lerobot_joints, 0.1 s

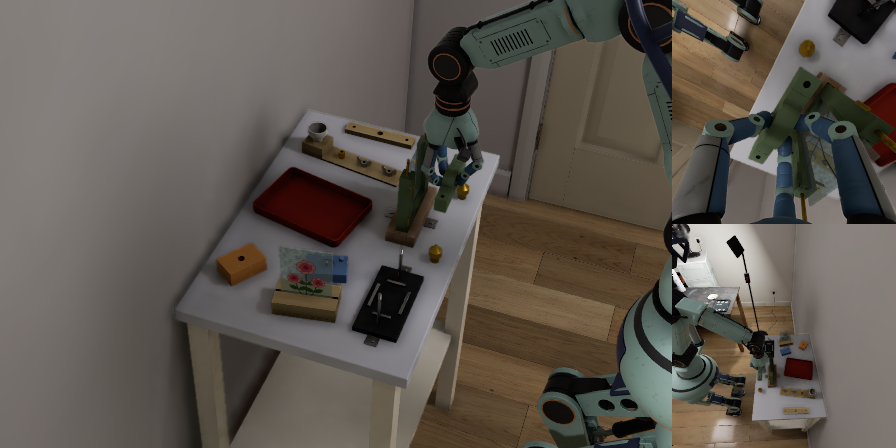R joints 5 7 109 1 55 -8, 405 -38 125, -3 0 -100, 100 5 -3, 23, tips 0 -23 146, 15 10 145, -15 10 145. Torso joints 164. Base. Camera 43 1356 1315, 28 -68 -68, -92 -39 1
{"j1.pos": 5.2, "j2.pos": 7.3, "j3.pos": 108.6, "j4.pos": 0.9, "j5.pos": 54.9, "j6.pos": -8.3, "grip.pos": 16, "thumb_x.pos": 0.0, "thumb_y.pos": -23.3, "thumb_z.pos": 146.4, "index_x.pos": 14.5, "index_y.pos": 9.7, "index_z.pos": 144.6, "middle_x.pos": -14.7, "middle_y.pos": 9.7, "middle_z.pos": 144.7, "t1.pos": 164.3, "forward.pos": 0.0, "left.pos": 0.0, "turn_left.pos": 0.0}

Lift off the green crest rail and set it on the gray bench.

{"j1.pos": 5.3, "j2.pos": 11.0, "j3.pos": 112.6, "j4.pos": 1.2, "j5.pos": 47.6, "j6.pos": -8.7, "grip.pos": 6, "thumb_x.pos": 0.0, "thumb_y.pos": -13.0, "thumb_z.pos": 142.4, "index_x.pos": 14.3, "index_y.pos": 2.9, "index_z.pos": 143.3, "middle_x.pos": -14.4, "middle_y.pos": 2.9, "middle_z.pos": 143.3, "t1.pos": 164.3, "forward.pos": -0.1, "left.pos": 0.0, "turn_left.pos": 0.0}
